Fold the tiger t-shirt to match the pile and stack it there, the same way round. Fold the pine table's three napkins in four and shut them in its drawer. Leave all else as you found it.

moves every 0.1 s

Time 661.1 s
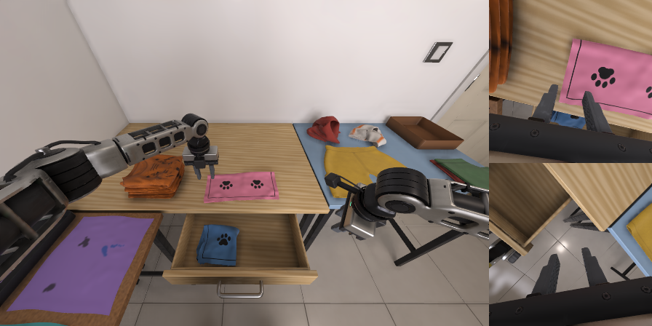C541 R566606310500597526550477583036e626548257 L465614359500600500600500505039e422551302 E500542

R504500497 L496500498 B500500490
R505500497500501500500 L493500498500499500500 B500500487
R504500497500502500500 L491500498500498500500 B500500484
R504500497 L489500497500497500500 B500500482
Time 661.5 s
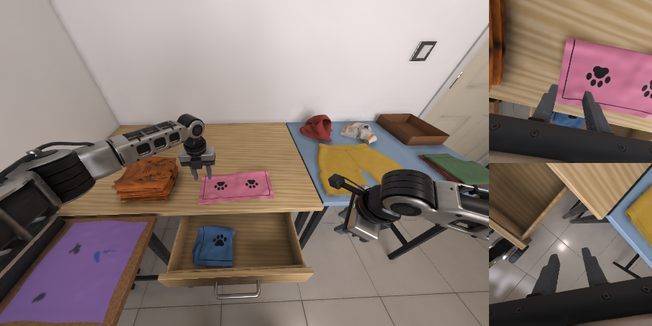C541 R568607309500596526552478582036e627547255 L462614359500600500600500508039e419552301 E500542

R504500497500501500500 L486500496500497500500 B500500480
R503500497 L484500495500497500500 B500500479
R502500498500501500500 L483500494500496500500 B500500478
L482500494500496500500e484497493 B500500478
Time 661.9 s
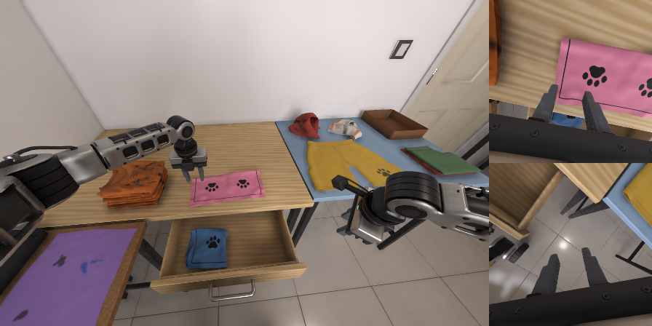C541 R569606308501596526553477581036e628545254 L455614356500600500599500513039e413552298 E500542

L481500493500496500500e483496492 B500500479
L481500493500496500500 B500500480
L481500492499496500500 B500500481
R499500501 L482500493499496500500 B500500483
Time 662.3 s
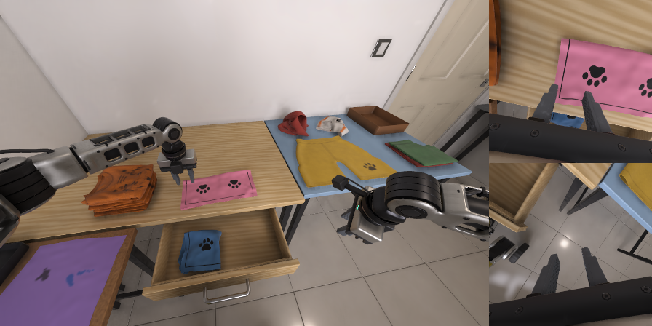C541 R569606308501596526553477581036e628545254 L446614353500600500598500519039e406551294 E500542

R498500502500499500500 L484500493500496500500 B500500486
R497500503 L486500493500497500500 B500500489
R496500503500499500500 L488500494500498500500 B500500492
R496500503500499500500 L490500496500498500500 B500500495
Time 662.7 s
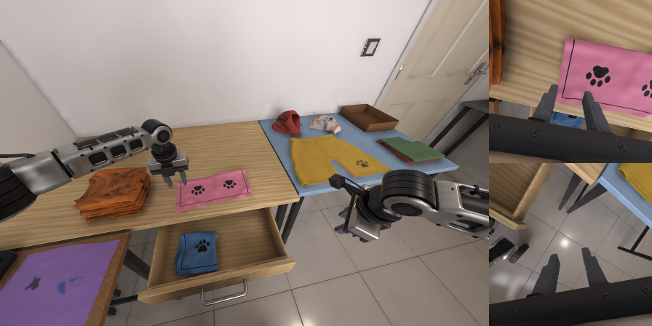C541 R568606309500596526552478582036e627547254 L441614350500600500597500523039e401550291 E500542

R496500503500498500500 L492500497500498500500
R496500503 L493500497
R497500502 L496500497500499500500
R498500502 L497500498
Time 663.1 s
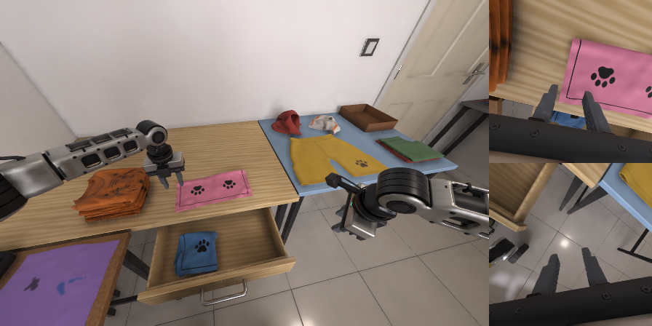C541 R566606310500596526551478583036e627548256 L438614349500600500597500525039e399550289 E500542

R499500501
hold
hold
L500509501
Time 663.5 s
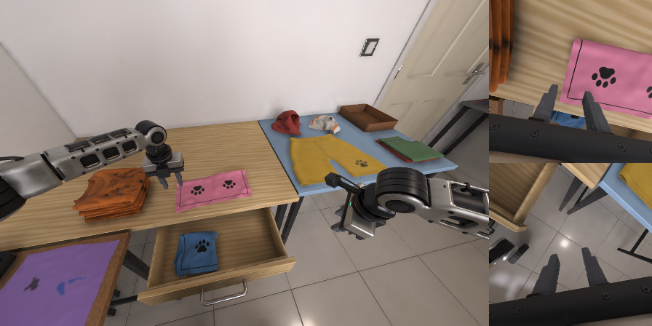C541 R566606310500596526551478583036e626548256 L438615349500600500597500525039e399550289 E500542

L500517501500500499500
L500520501
L500518501501500499500
L500515501501500498500
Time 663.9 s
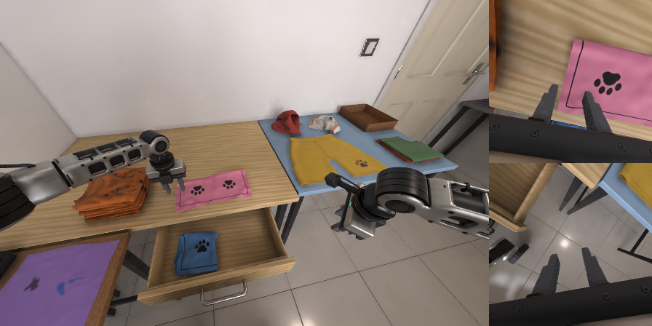C541 R566606310500596526551478583036e626548256 L438623349501600500597498525039e400554289 E500542

L500514500
L500512501
L500512500
L500510500
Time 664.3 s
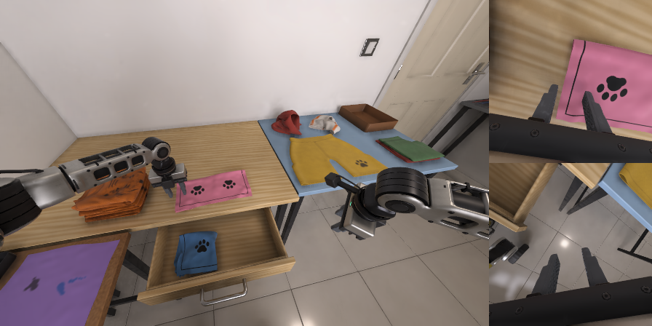C541 R566606310500596526551478583036e626548256 L438628350502600501597497525039e401556289 E500542

L500508500
L500507500
L500506500
L500505500
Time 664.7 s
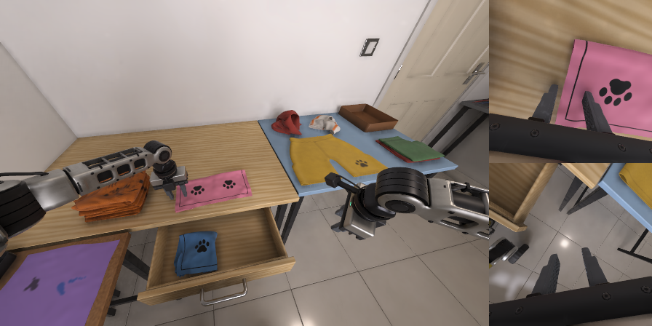C541 R566606310500596526551478583036e626548256 L438631350502600501597497526039e402558289 E500542

L500504500
hold
hold
L500501500500500500496
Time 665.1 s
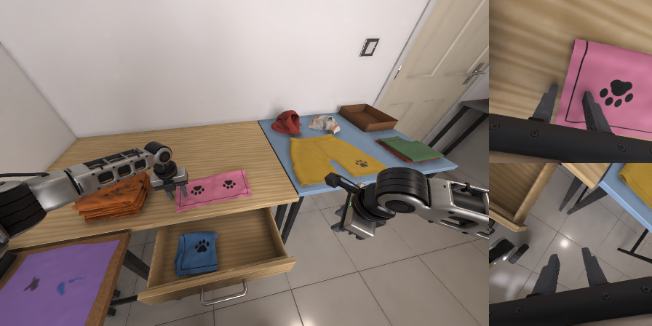C541 R566606310500596526551478583036e626548256 L438632350503600501597497526038e402558289 E500542

hold
L501501500500500500496
hold
L502501500500500500494
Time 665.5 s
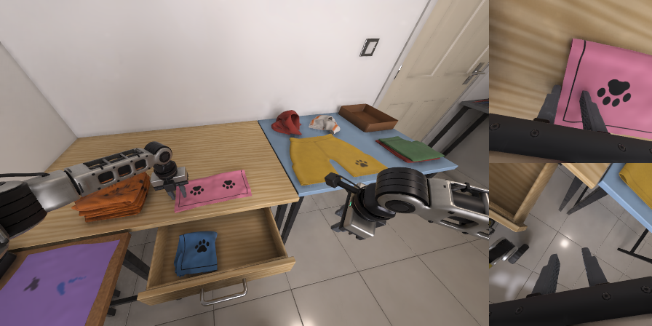C541 R566606310500596526551478583036e626548256 L438632350503600501597497526025e402558289 E500542

hold
L503501501500500500496
L503501501
L503501501499500500495
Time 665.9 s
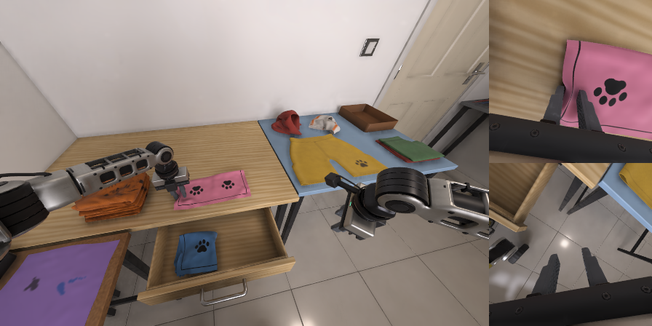C541 R566606310500596526551478583036e626548256 L439632350503600501597497526016e403558289 E500542

L503501501
L503501501500500500496
L503501501
L504501501500500500494
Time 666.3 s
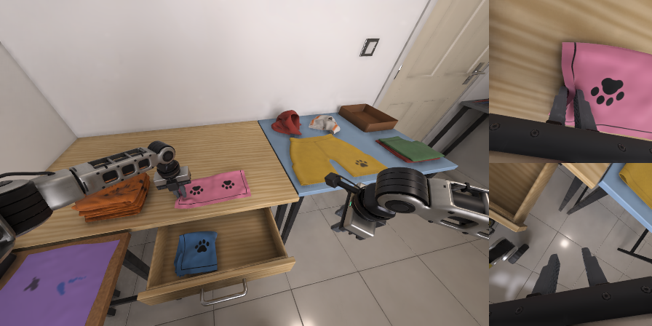C541 R566606310500596526551478583036e626548256 L440631351503600501597497525004e404558290 E500542

L505501501500500500494
hold
hold
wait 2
L501501501
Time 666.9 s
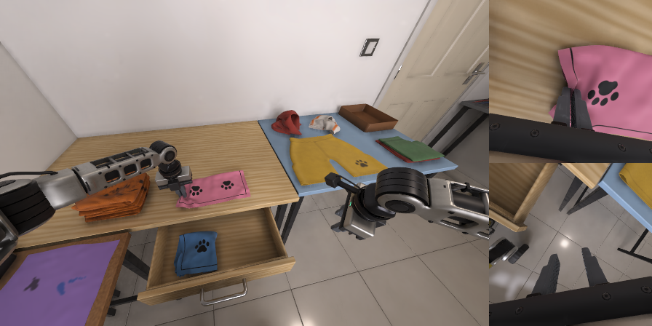C541 R566606310500596526551478583036e626548256 L441631351503600501597497526004e404559290 E500542

L502499501500500501500
L503496501
L503493501500500501500
L504490501499500501495
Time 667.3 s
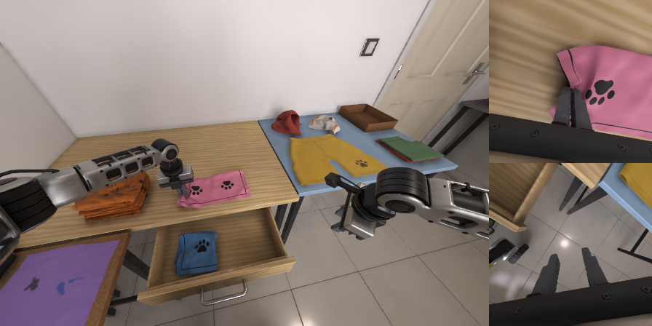C541 R566606310500596526551478583036e626548256 L443629351501600500597499526003e405558291 E500542

L505488501499500501500
L505490502500500501500
hold
hold
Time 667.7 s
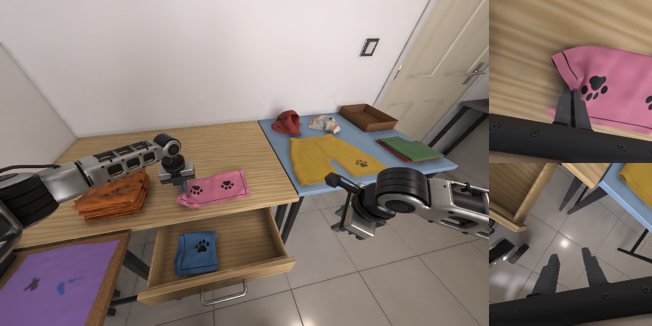C541 R566606310500596526551478583036e626548256 L444626352500600500597500525002e406557292 E500542

hold
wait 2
L504496501500500501500
L508492502501500502500
L511490502501501503500
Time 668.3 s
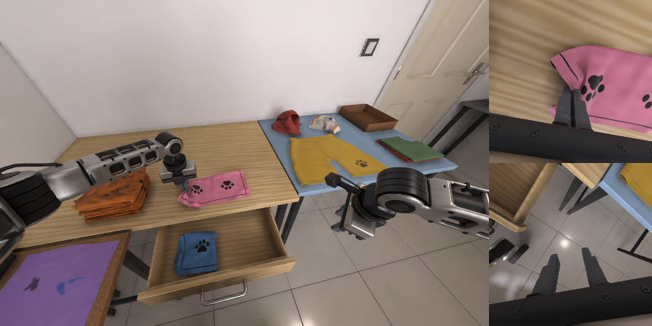C541 R566606310500596526551478583036e626548256 L446625352499600501597501525002e407556293 E500542

L511489502501501503500e506492507
L511489503501500503500
L512488503501500503500
L512488503502501503500
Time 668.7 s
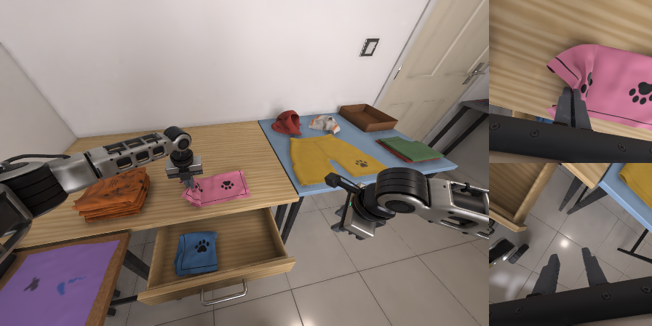C541 R566607310500596526551478583036e626548256 L451620353494600502597505525002e410553296 E500542

L513487504502501503500
L513487503501500503500
L514487504501500503500
L514487504502501503500
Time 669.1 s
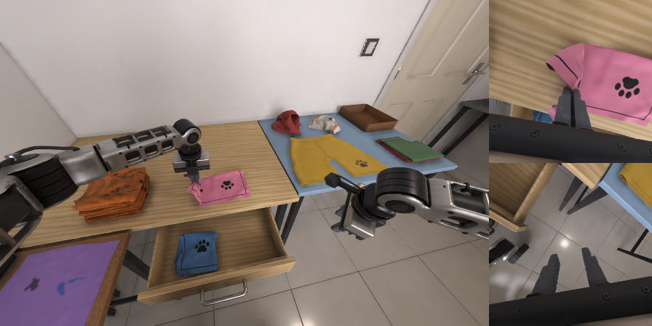C541 R566607310500596526551478583036e626548256 L457614355490599505597509524002e414551299 E500542

L514486504502501504500
L515486503502501504500
L516486504502501504500
L515487504501500504500
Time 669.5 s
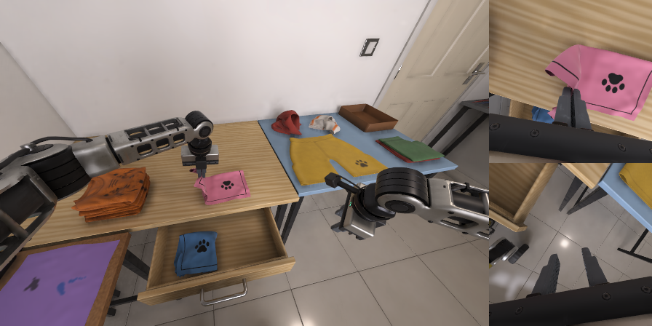C541 R566607310500596526551478583036e626548256 L463608356484598508596514523002e420549302 E500542

L515488504501500504500
L516491504502501503500
L516494504502501503500
L516499504502501504500
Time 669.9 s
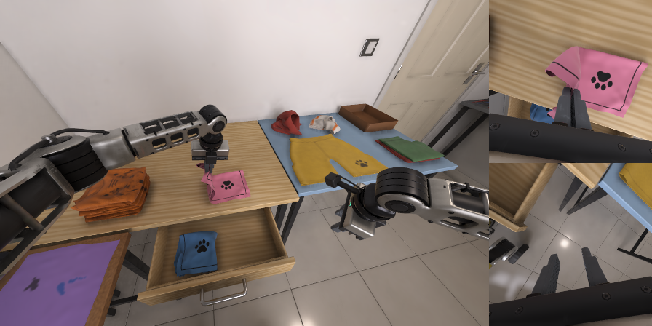C541 R566607310500596526551478583036e626548256 L470604358479597510596518523002e427547305 E500542

L515505504502501504500
L515509504502501504500
L515512504502500504500
L516514504502500504500
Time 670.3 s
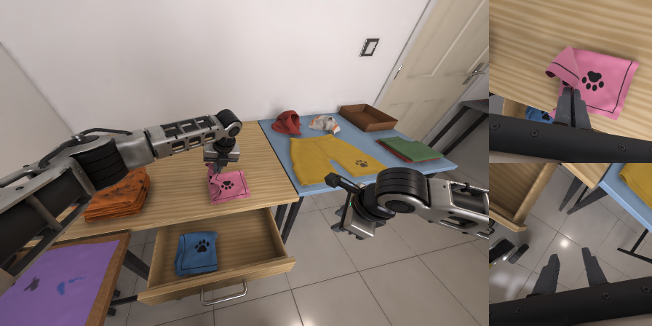C541 R566607310500596526551478583036e626548256 L477607360473595513595524522002e437548307 E500542

L515515504502501504500
L515515503502501503500
L515514503502501503500
L514514504502501503500
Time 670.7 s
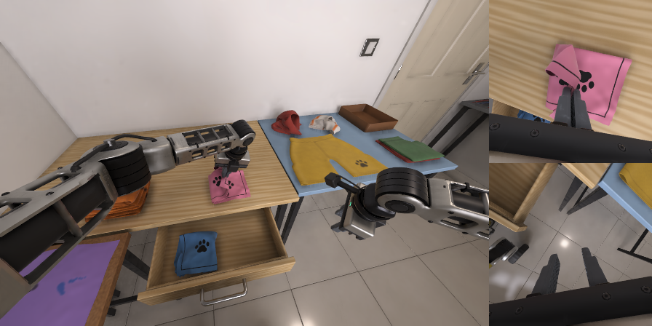C541 R566607310500596526551478583036e626548256 L484614361468593516593528522002e447551306 E500542

L514514504502501504500
L514514503502500504500
L514514503502500503500
L513513503501501503500
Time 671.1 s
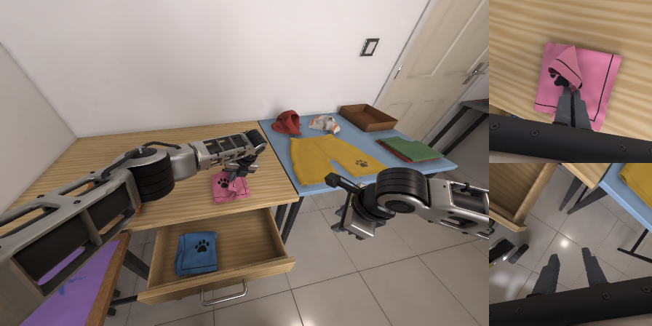C541 R566607310500596526551478583036e626548256 L489620363463591518592532522002e458553305 E500542

L512513503501501503500
L511512503502501503500
L511511504502501502500
L511510503501501502500
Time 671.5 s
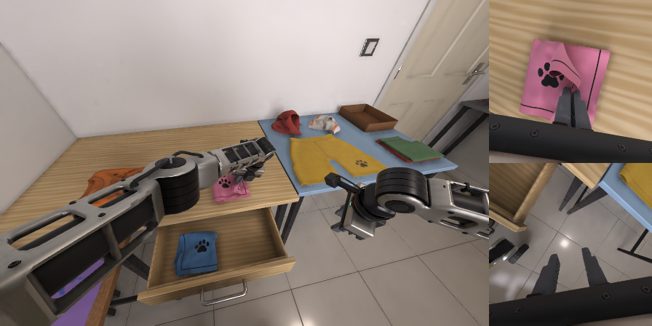C541 R566607310500596526551478583036e626548256 L494625364460589520591536522002e472555300 E500542

L507506501501500502500
L503502499e509501494
Le496501501
hold
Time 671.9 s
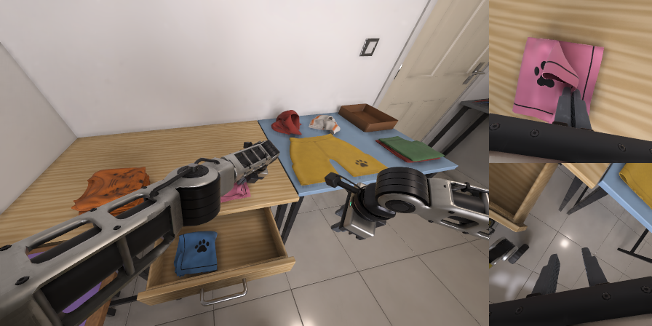C541 R566606310500596526551478583036e626548256 L496627364459588521590537522002e480555296 E500542

hold
hold
hold
L500500501501500499510
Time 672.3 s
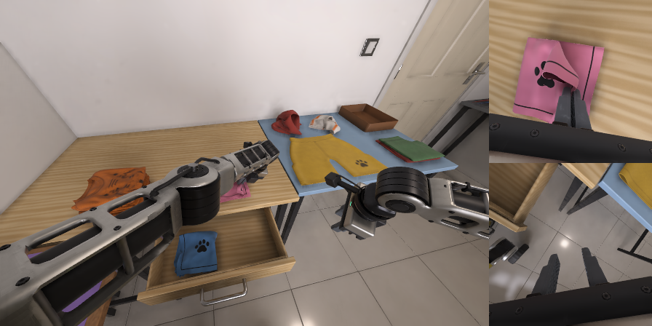C541 R566606310500596526551478583036e626548256 L496627364459589521590537522004e480555296 E500542

L500499501502501499511
L500499501502501499500
L500499500502500498507e485504505
L501499500502500498500
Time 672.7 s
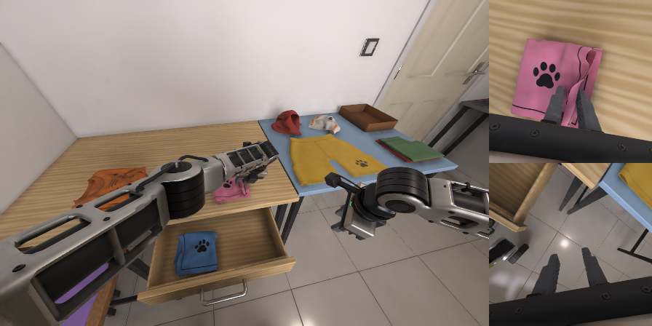C541 R566607310500596526551478583036e626548256 L496627365461589525591534523020e472557299 E500542

L501500500502501498500
L503501501503501496500
L505501501503500494500
L509501501504500493500
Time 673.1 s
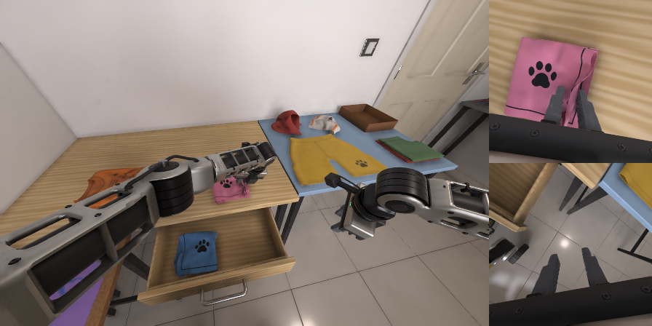C541 R566607310500596526551478583036e626548256 L498627365467590529594526523020e466558301 E500542

L512501502504501493500
L512502502504501494500
L512502502504501493500
L511502501504500493500
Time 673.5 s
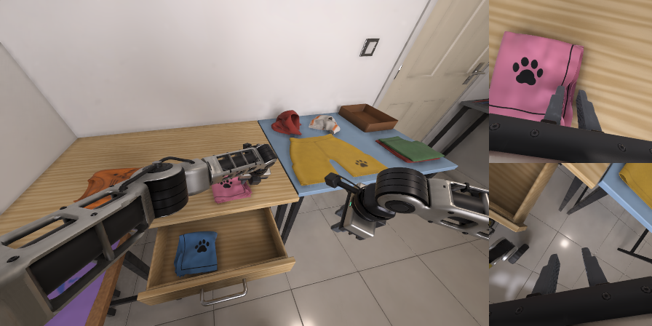C541 R566607310500596526551478583036e626548256 L504628366477591535596515523020e463559301 E500542

L509501501504500493500
L507498501504501494500
L505493500504500494504
L503489500503500494500
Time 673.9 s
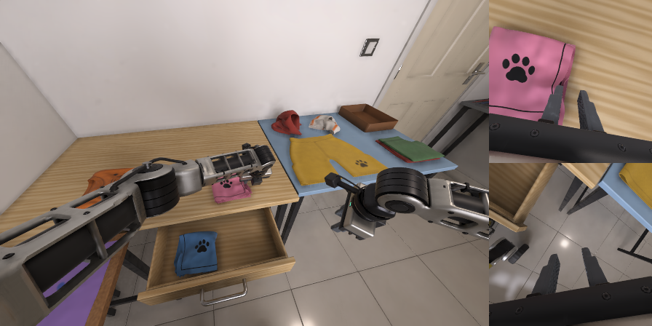C541 R566607310500596526551478583036e626548256 L507626366486590540597505524024e458560302 E500542

L502486499503500494504
L500484497
L497483494501500499504
L494481492
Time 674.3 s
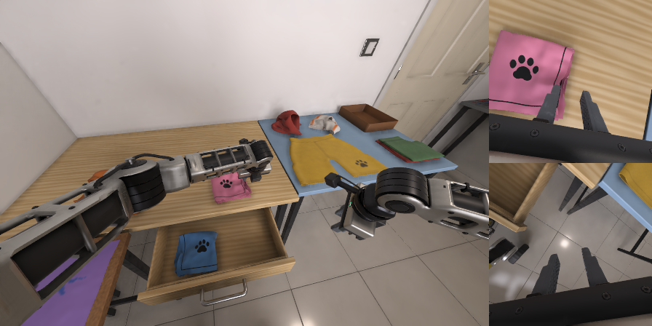C541 R566607310500596526551478583036e626548256 L506619364490590543597500524032e451559303 E500542

L490478489500500500504e479490505
L487476487
L485476486
L490485491
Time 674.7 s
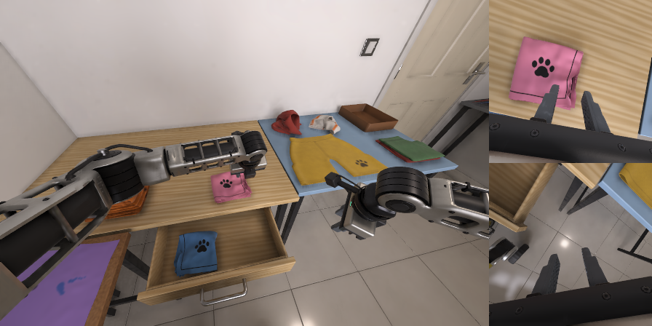C541 R566606310500596526551478583036e626548256 L500608358490590543597499524036e441555305 E500542

L497495497
hold
hold
L489501501497500499500
